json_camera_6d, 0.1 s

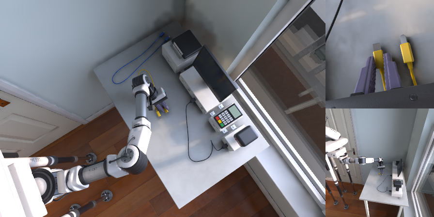R 9 1 1186, 48 53 70, -84 49 21, 15. Base. Camera 1182, 0 -21 -98
{"arm": {"position": [0.009, 0.001, 1.186], "rotation": [0.235, 0.692, -0.682, -0.843, 0.494, 0.212], "gripper": 0.015}, "base": [0.000, 0.000, 0.000]}

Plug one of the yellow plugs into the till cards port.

{"arm": {"position": [0.012, 0.001, 1.190], "rotation": [0.305, 0.652, -0.695, -0.874, 0.480, 0.067], "gripper": 0.013}, "base": [0.000, 0.000, 0.000]}
